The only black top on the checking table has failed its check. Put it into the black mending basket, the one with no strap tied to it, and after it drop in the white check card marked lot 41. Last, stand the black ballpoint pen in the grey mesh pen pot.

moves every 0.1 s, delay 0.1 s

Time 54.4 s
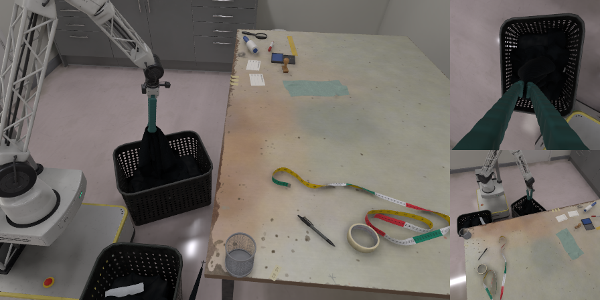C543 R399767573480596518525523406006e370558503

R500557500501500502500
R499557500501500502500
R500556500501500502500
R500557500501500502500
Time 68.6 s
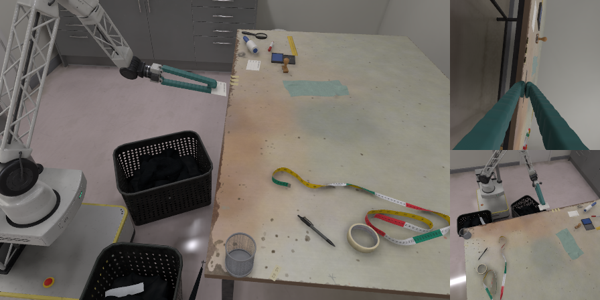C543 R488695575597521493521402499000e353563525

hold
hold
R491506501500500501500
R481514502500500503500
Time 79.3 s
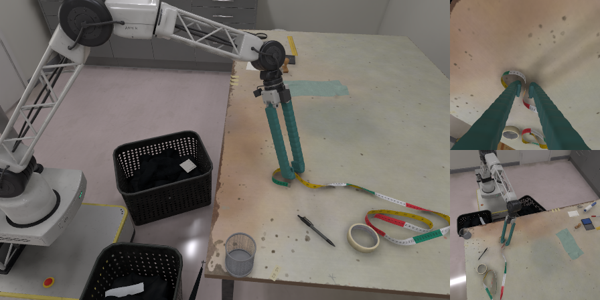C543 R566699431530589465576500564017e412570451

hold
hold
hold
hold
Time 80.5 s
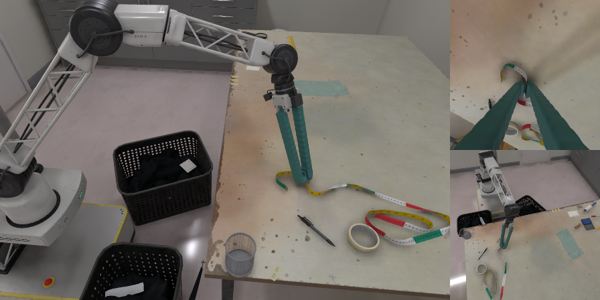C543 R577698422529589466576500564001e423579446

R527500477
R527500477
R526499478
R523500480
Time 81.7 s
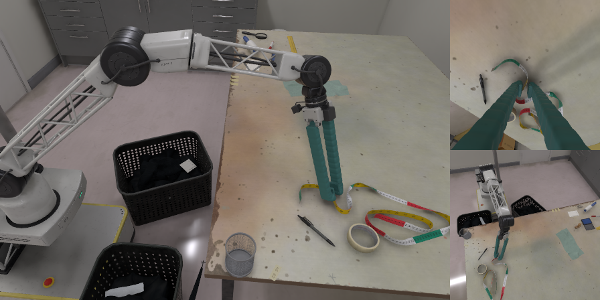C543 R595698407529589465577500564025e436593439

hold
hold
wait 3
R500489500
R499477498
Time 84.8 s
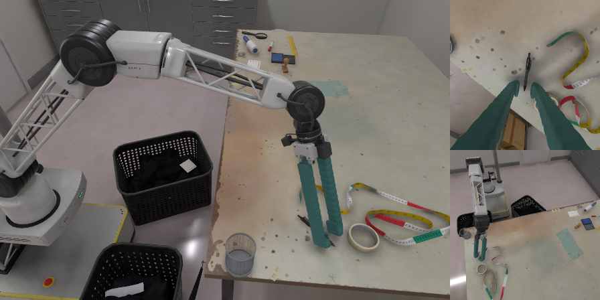C543 R581699366529589465577500564037e425582419

hold
hold
R499504500500499500490
R499504500500499500490
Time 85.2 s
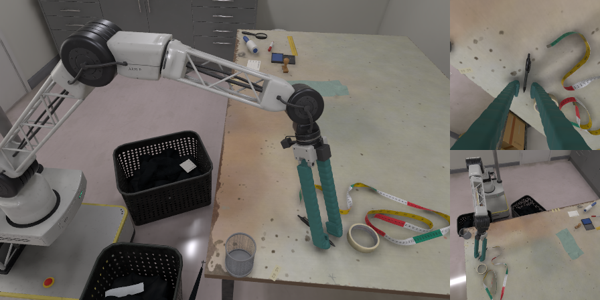C543 R581699366530589465576500565036e425581419

R500504500500500501490
hold
R499504499500500500473
hold
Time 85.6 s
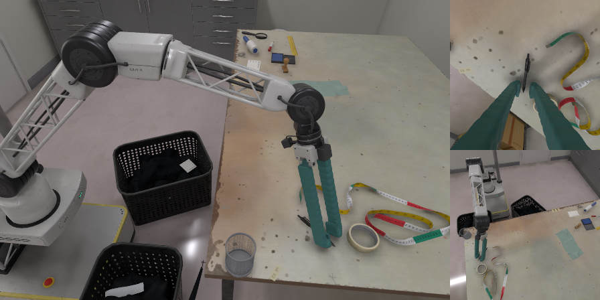C543 R582699366530589466576500565026e425581419

R499504499
hold
hold
hold
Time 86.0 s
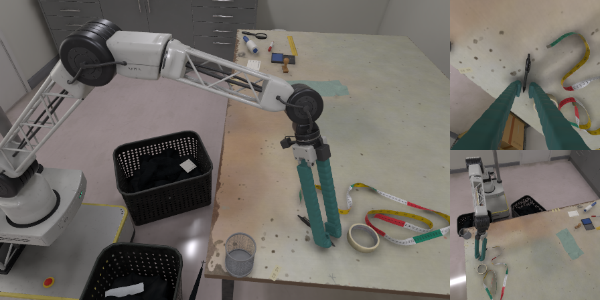C543 R581699366530589465576500565023e425581419

hold
hold
R500503499
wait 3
R500500499
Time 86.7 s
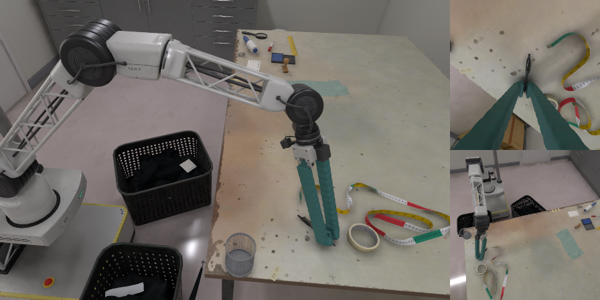C543 R581699366530589465576500565007e425581419

R500496499
R499486499
R498474498499500499500
R492461495496501497500
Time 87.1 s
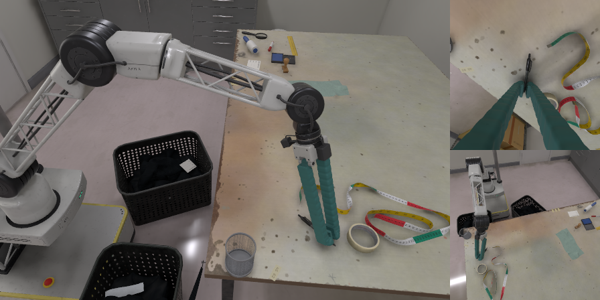C543 R581696366530589465576500565005e423580419

R491469495495502497500
R494485497
hold
R500501500500500501500
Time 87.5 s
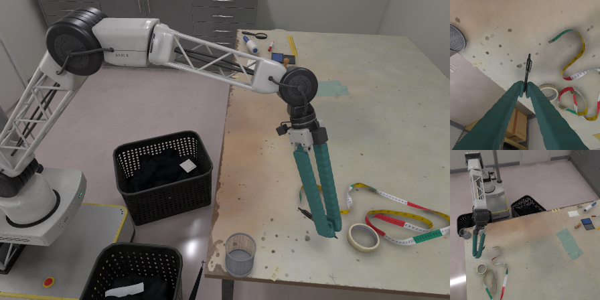C543 R579686364532586461577500564005e419575421

hold
hold
R500499500
R500501500
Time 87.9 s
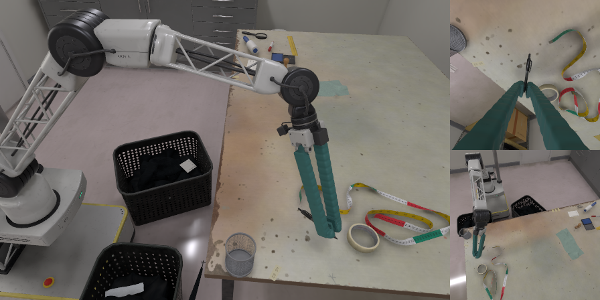C543 R579686364531587461577501564005e419576421

R503509502502499501500
R506518504503499502500
R507523504503499502500
R505521504502499501500
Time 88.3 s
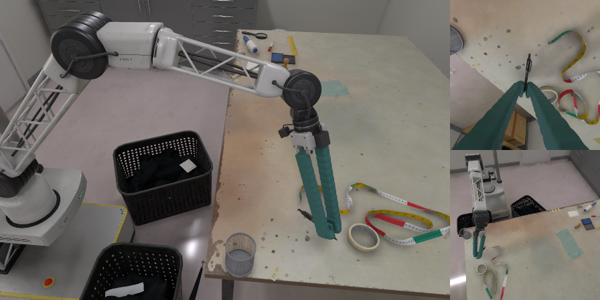C543 R580689365530588463577501564005e421578420

R502519501
R501516500501500500516
R501509500
hold
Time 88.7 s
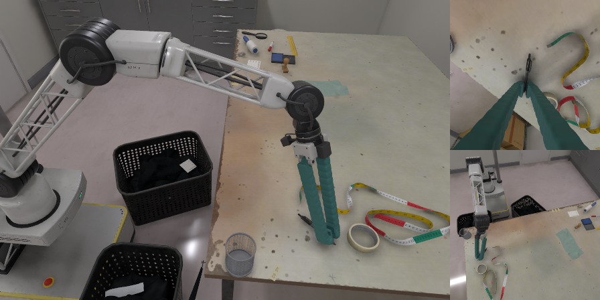C543 R581698366530589465576500565005e424581419

hold
hold
hold
hold
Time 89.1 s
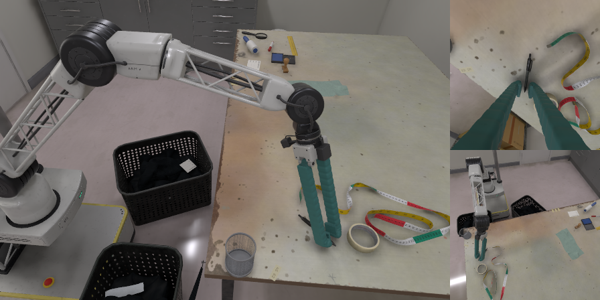C543 R581698366530589465576500565022e425581419

R500502500
R500504500
hold
hold
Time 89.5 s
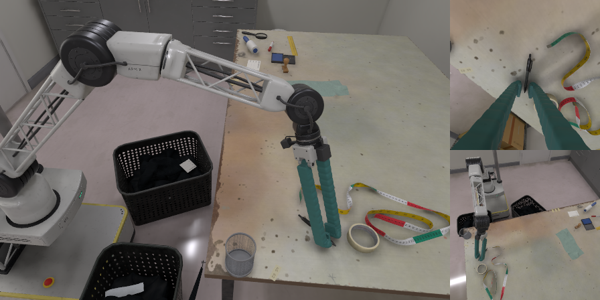C543 R581699366530589465576500565022e425581419

R499502500500500500490
R499502500500500500490
R499502500500500500490
hold
R500502500
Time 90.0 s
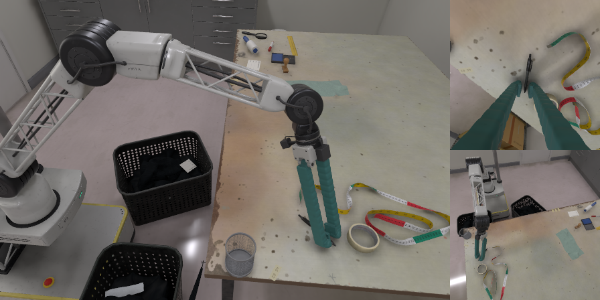C543 R581699366530589465576500565019e424581419

R500502500500500501489
hold
R500502500500500500500
R500502500500500500497
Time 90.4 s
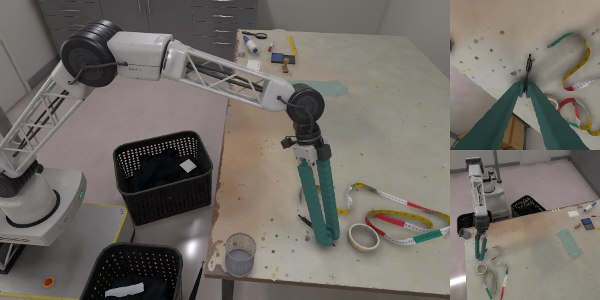C543 R581699366529589465576500565007e425582419

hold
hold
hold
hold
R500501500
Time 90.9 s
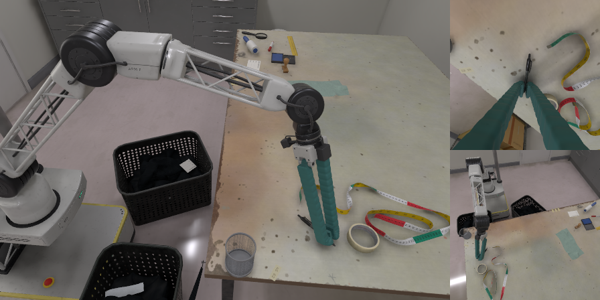C543 R581699366529589465576500565005e425581419

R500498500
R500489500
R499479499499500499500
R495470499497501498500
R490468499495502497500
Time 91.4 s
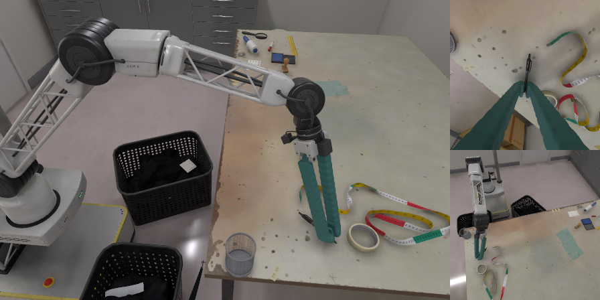C543 R580691366530588464576500565005e422579420

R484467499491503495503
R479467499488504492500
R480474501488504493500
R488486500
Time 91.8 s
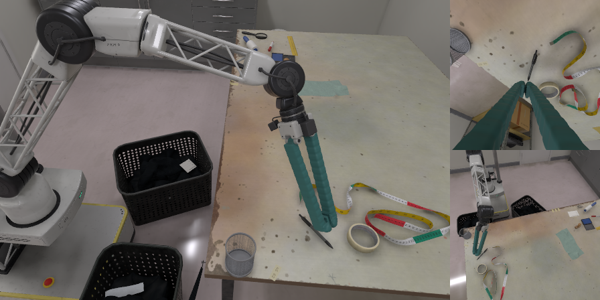C543 R573678366537579450579502561000e409567427

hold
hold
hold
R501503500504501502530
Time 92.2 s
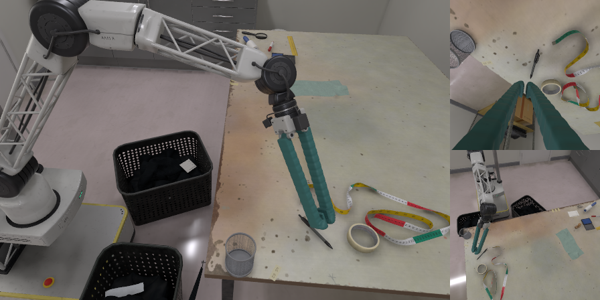C543 R572678365536578449580503560006e409567428

R503507501508501505500
R505512500511501508500
R506515502514502509500
R506516502515503509500
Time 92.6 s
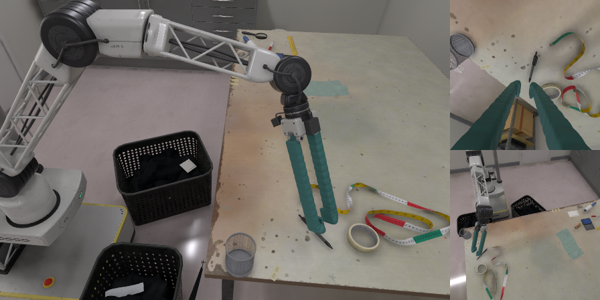C543 R574682366527588460581502558036e418575422

R507516502516502509500
R506515502515502509500
R506513501514502509500
R505511502512501508500
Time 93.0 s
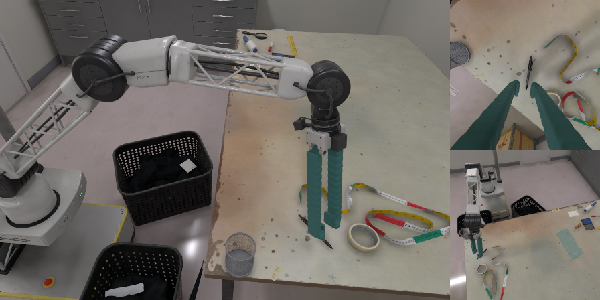C543 R576687367515596477583500556036e431589414

R503510501509501506500
R501506501506501503500
hold
hold
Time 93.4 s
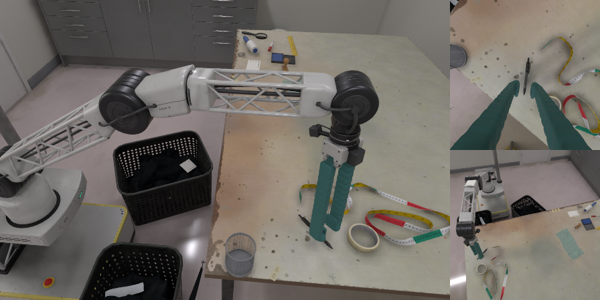C543 R577691367508599489583499555036e444608405

hold
R500500500
R500502500
R500509502
R501516503
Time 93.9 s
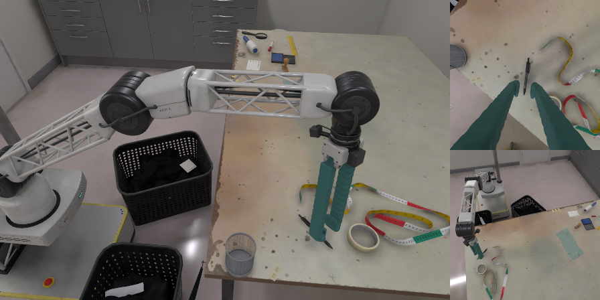C543 R577691367508599489583499555036e444608405

R500517502
R500516501
R499514500500500500500
R500513500
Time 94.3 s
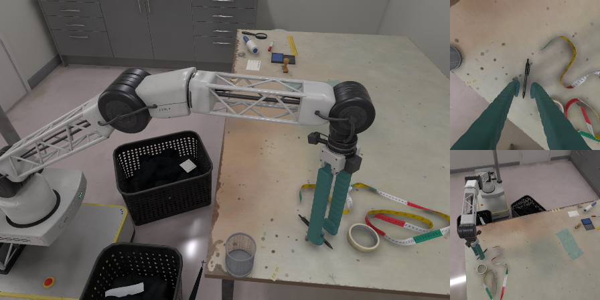C543 R577698368508599489583500555036e444606406

hold
R500504500
R500504500500500500490
R500504500500500500490
R500504500500500500490
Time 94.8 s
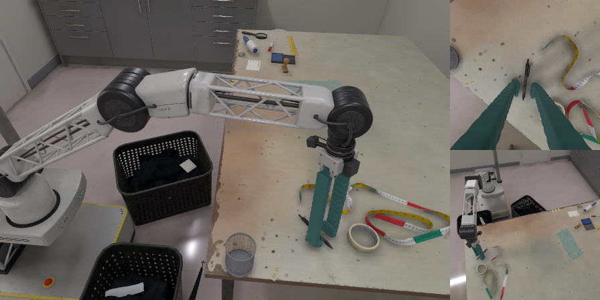C543 R577700368508599489583500555036e443606406

hold
hold
R501504500500500500490
R501504501500500500490
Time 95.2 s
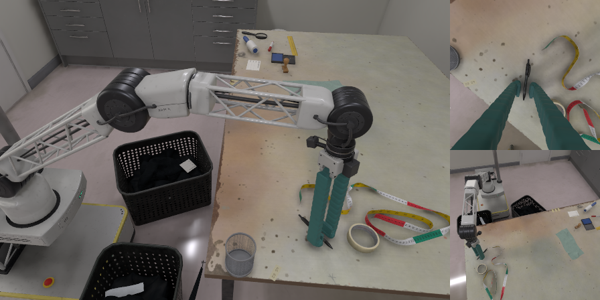C543 R577700368508599489583500555027e443606405

R501504500500500500490
R500504500500500500489
hold
hold
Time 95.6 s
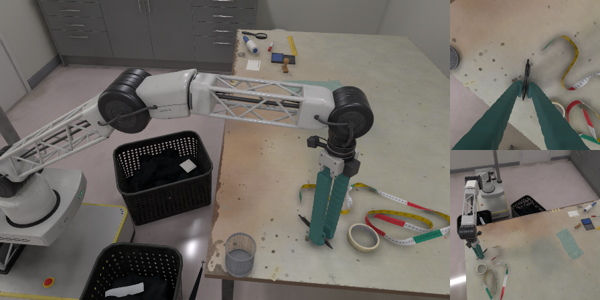C543 R577700368507599489583500555009e444607405

R501504500499500500497
hold
hold
hold
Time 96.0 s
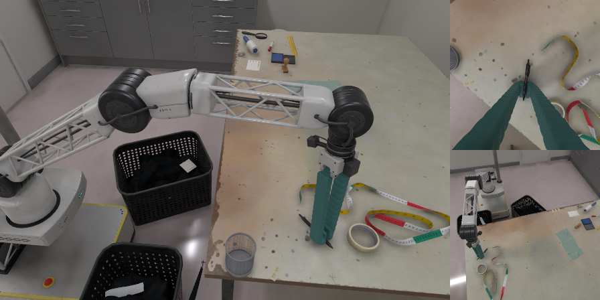C543 R577700368507599488583500555006e444607406

hold
R500501499
R501498499
R500493499
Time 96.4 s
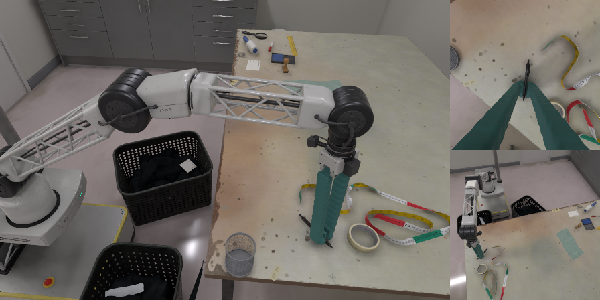C543 R577700368507599488583500555006e444607406

R500489500
R500485500
R500489500
R500494500
